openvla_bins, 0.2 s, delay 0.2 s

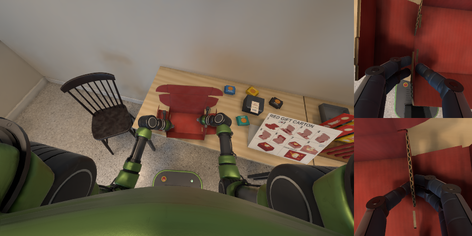R 184 15 971, 4 1 100, 100 7 -4, 0, tips 0 -6 144, 12 8 145, -12 8 147. L -69 54 904, 2 12 99, 100 7 -3, 6, tips 0 13 146, 12 -10 147, -12 -10 147. Base. Camera 1700, 0 -45 -89

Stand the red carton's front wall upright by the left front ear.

128 128 128 128 128 128 0 128 128 128 128 128 128 128 128 128 128 128 128 128 128 128 0 128 127 126 128 129 126 128 128 127 128 128 128
